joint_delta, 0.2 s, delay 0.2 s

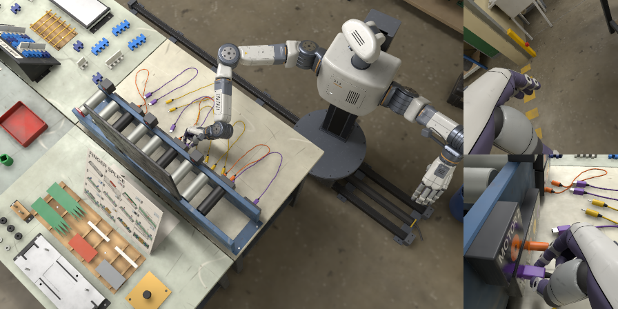R joints 100 57 -114 89 -134 88 -21, 632 -504 57, 57 -19 -80, -31 -95 0, 1, tips 13 37 123, 15 60 126, 7 45 62, -10 43 56, -22 42 51. L joints 129 66 -72 92 91 -110 26, 447 399 418, 0 0 -100, -100 0 0, 96, tips 15 12 123, 21 -106 124, 4 -106 125, -13 -107 122, -28 -104 102. Torso joints 576. Base. Camera 1171 133 1880, -31 -22 -93, -52 85 -3

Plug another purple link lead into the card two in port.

R502504501508498504501504t500497500i500504500m500500500r500500500l500500500 B500500500
